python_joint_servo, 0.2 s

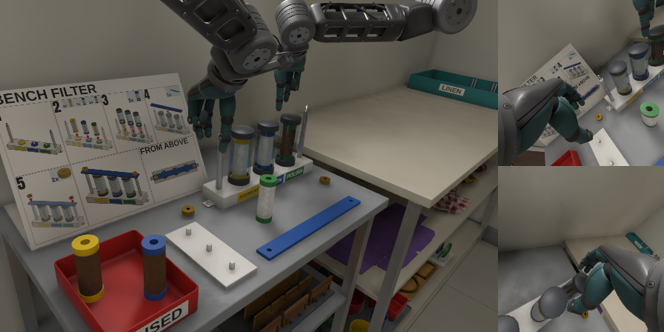R joints -8 18 -58 106 -32 -102 114, 261 -102 224, 1 0 -100, 55 -83 1, 70, tips 15 4 124, 24 89 126, 6 89 126, -10 41 66. L joints -19 59 -63 123 -38 -52 88, 175 194 217, 0 -1 -100, -98 17 0, 54, tips 15 -12 125, 24 -81 126, 7 -82 125, -10 -41 66. Torso joints 713. Base. Camera -324 630 487, 61 -66 -44, -70 -71 9
right.servo_j([-0.143, 0.314, -1.014, 1.851, -0.557, -1.783, 1.982])
right.gripper.move(0.070)
right.move_thumb(0.015, 0.004, 0.124)
right.move_index(0.024, 0.089, 0.126)
right.move_middle(0.006, 0.089, 0.126)
right.move_ring(-0.010, 0.041, 0.066)
left.servo_j([-0.335, 1.033, -1.095, 2.150, -0.659, -0.915, 1.537])
left.gripper.move(0.054)
left.move_thumb(0.015, -0.012, 0.125)
left.move_index(0.024, -0.081, 0.126)
left.move_middle(0.007, -0.082, 0.125)
left.move_ring(-0.010, -0.041, 0.066)
torso.move(0.713)
base.move(0.000, 0.000, 0.000)

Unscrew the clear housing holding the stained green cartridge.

right.servo_j([-0.160, 0.288, -0.952, 1.837, -0.537, -1.841, 2.070])
right.move_thumb(0.015, 0.005, 0.124)
right.move_index(0.024, 0.088, 0.126)
right.move_ring(-0.010, 0.041, 0.065)
left.servo_j([-0.336, 1.033, -1.096, 2.149, -0.659, -0.914, 1.538])
left.move_thumb(0.015, -0.013, 0.125)
left.move_index(0.024, -0.082, 0.126)
left.move_middle(0.007, -0.081, 0.125)
